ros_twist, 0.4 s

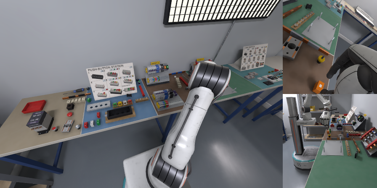R 444 -578 935, 1 0 -100, -17 -98 0, 18, tips 21 39 177, 23 94 178, 7 62 106, -14 57 94, -30 55 85. Base. Head -19 45. Camera 18 128 1588, 67 -23 -71, -32 -95 0

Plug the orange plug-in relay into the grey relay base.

twist: {linear: {x: 0.006, y: -0.002, z: -0.108}, angular: {x: 0.00, y: 0.00, z: 0.02}}
gripper: {position: 0.018}
thumb: {thumb_x: 0.000, thumb_y: 0.000, thumb_z: 0.000}
index: {index_x: 0.000, index_y: 0.000, index_z: 0.000}
middle: {middle_x: 0.000, middle_y: 0.000, middle_z: 0.000}
ring: {ring_x: 0.000, ring_y: 0.000, ring_z: 0.000}
little: {little_x: 0.000, little_y: 0.000, little_z: 0.000}
cmd_vel: {linear: {x: 0.000, y: 0.000}, angular: {z: 0.000}}
head: {pan: 0.00, tilt: 0.00}
